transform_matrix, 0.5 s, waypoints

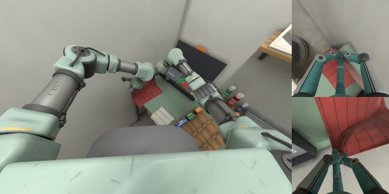R 680 -106 930, 29 41 -87, 10 89 45, 17, tips 0 14 138, -21 6 135, -1 -14 140. L 558 68 929, 29 41 -87, 75 47 47, 0, tips 0 10 144, 3 -4 142, -7 -4 143. Base. Head -3 56. Camera 99 -5 1491, 55 -3 -83, -5 -100 0
right matrix: -0.953 0.105 0.285 0.680 0.220 0.885 0.410 -0.106 -0.210 0.453 -0.866 0.930; gripper: 0.017; thumb: 0.000 0.014 0.138; index: -0.021 0.006 0.135; middle: -0.001 -0.014 0.140
left matrix: -0.597 0.749 0.288 0.558 0.784 0.467 0.409 0.068 0.172 0.469 -0.866 0.929; gripper: 0.000; thumb: 0.000 0.010 0.144; index: 0.003 -0.004 0.142; middle: -0.007 -0.004 0.143
base: 0.000 0.000 0.000
head: -0.053 0.979

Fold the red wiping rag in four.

right matrix: -0.951 0.101 0.293 0.690 0.222 0.881 0.418 -0.093 -0.216 0.462 -0.860 0.920; gripper: 0.041; thumb: 0.000 0.023 0.130; index: -0.026 -0.015 0.121; middle: 0.028 -0.016 0.117
left matrix: -0.597 0.746 0.296 0.572 0.783 0.462 0.417 0.084 0.174 0.480 -0.860 0.913; gripper: 0.020; thumb: 0.000 -0.011 0.130; index: -0.018 0.011 0.121; middle: 0.018 0.010 0.122
